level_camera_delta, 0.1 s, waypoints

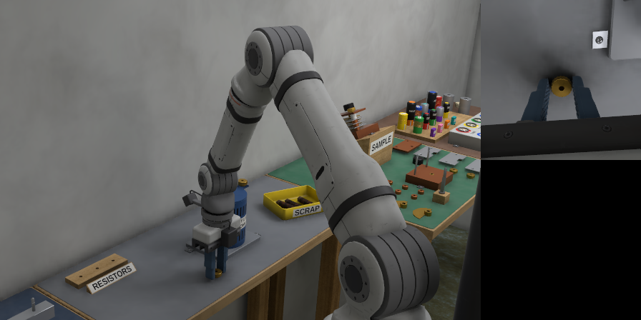R -24 787 1315, 0 100 0, 62 -1 79, 28. Camera 1603, 1 37 93, 100 -4 0

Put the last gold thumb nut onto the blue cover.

R500500500500500500486
